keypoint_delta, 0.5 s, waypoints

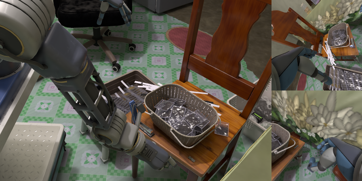R 88 638 438, 32 83 46, 74 8 -66, 21, tips 13 16 91, 13 63 91, 5 37 63, -8 34 55. L -70 424 831, 0 100 0, -100 0 4, 81, tips 13 10 103, 18 -89 104, 3 -89 105, -11 -90 102. Camera 1195, 1 66 75, 100 -1 0

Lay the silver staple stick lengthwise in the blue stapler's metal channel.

R551589522544483501533477502t500500500i500500500m500500500r500500500 L500500500
